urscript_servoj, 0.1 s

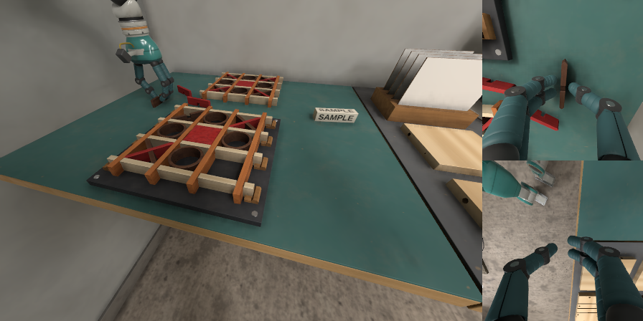R joints 86 53 -77 130 85 -84 64, 313 -101 920, 0 1 -100, 86 51 0, 15, tips 0 -17 145, 12 15 147, -12 16 146. L joints 78 94 -105 80 115 -54 -70, 389 590 845, 3 -3 -100, -46 89 -4, 17, tips 0 18 146, 12 -16 147, -12 -17 147. Torso joints 481. Base. Head 42 42. Camera 170 56 1042, 55 50 -67, 67 -74 0
servoj([1.5056, 0.9285, -1.3376, 2.2731, 1.4813, -1.4603, 1.1222]) # right
rq_move(224) # right
set_thumb([0.000, -0.017, 0.145]) # right
set_index([0.012, 0.015, 0.147]) # right
set_middle([-0.012, 0.016, 0.146]) # right
servoj([1.3666, 1.6435, -1.8318, 1.3882, 2.0012, -0.9432, -1.2267]) # left
rq_move(220) # left
set_thumb([0.000, 0.018, 0.146]) # left
set_index([0.012, -0.016, 0.147]) # left
set_middle([-0.012, -0.017, 0.147]) # left
set_torso([0.481])
set_base([0.000, 0.000, 0.0000])
set_head([0.7346, 0.7307])

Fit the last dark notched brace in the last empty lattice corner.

set_middle([-0.012, 0.016, 0.147]) # right
servoj([1.3668, 1.6434, -1.8320, 1.3890, 2.0000, -0.9431, -1.2255]) # left
rq_move(233) # left
set_thumb([0.000, 0.012, 0.146]) # left
set_index([0.012, -0.011, 0.147]) # left
set_middle([-0.012, -0.012, 0.147]) # left
set_base([0.000, 0.000, 0.0001])
set_head([0.7328, 0.7302])
